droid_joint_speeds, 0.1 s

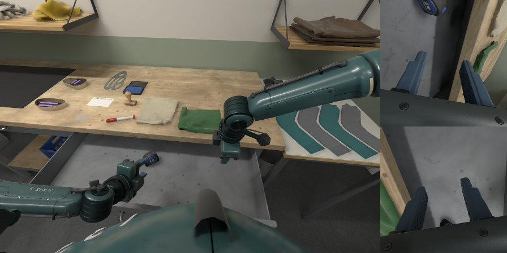R joints 109 21 -126 112 86 -57 -1, 417 -75 752, 16 -1 -99, -99 -1 -16, 46. L joints 47 65 -103 134 -19 -64 6, 373 202 684, 79 -14 -60, 59 -10 80, 46. Torso joints 503. Base. Head 6 46. Camera 109 8 1186, 69 7 -72, 10 -100 0

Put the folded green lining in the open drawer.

[-0.13, -0.09, 0.05, -0.52, 0.30, -0.08, -0.47, 0.58, 0.67, -0.40, 0.26, -0.27, 1.65, -0.10, -0.64, 0.58, 0.003, 0.000, 0.000, 0.00, 0.00, 0.00]
